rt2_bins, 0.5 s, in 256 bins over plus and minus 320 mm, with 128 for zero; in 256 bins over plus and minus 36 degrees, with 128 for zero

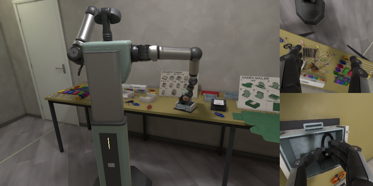R 379 -571 44, 17 27 -95, 51 80 32, 25, tips 0 -23 145, 23 21 146, 0 20 146, -23 21 147. L 403 328 337, 0 1 -100, 0 100 1, 126, tips 0 76 145, 23 -74 147, 0 -74 147, -23 -74 147. Base. Camera -1104 -317 659, 94 10 -32, 9 -100 -4

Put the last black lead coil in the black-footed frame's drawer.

0 127 128 140 90 151 126 205 128 128 128 128 128 128 128 128 128 128 128 128 128 128 128 128 128 128 0 128 128 128 128 128 128 128 128 128 128 128 128 128 128 128
